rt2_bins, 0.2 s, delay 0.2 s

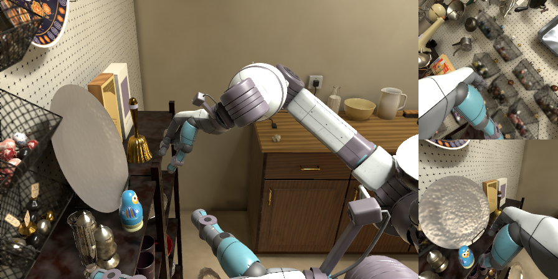R 756 -119 1352, 52 19 -83, 38 -93 3, 36, tips 22 19 153, 21 96 155, 9 54 93. L 713 319 1489, 71 -70 -9, -70 -71 2, 119, tips 21 13 152, 30 -130 154, 6 -130 154. Camera 653 608 1793, 0 -88 -47, -100 0 0

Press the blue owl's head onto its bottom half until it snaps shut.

0 128 128 128 128 128 128 178 128 128 128 128 128 128 128 128 128 128 128 128 128 128 128 0 128 128 128 128 128 128 128 128 128
